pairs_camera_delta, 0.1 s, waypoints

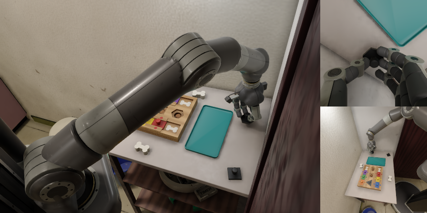R 363 31 1078, 19 65 73, -28 -68 68, 17, tips 0 -20 175, 30 15 177, 0 21 178, -30 15 177. Base. Camera 914, -12 -68 -72

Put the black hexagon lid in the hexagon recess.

position x=-93 y=-27 z=+0 rotation rx=-0.1 ry=+0.0 rz=-0.1 grip=-14 thumb thumb_x=+0 thumb_y=+4 thumb_z=-2 index index_x=+0 index_y=-1 index_z=+0 middle middle_x=+0 middle_y=-8 middle_z=-2 ring ring_x=+0 ring_y=-1 ring_z=+0 | base forward=+0 left=+0 turn_left=+0.0
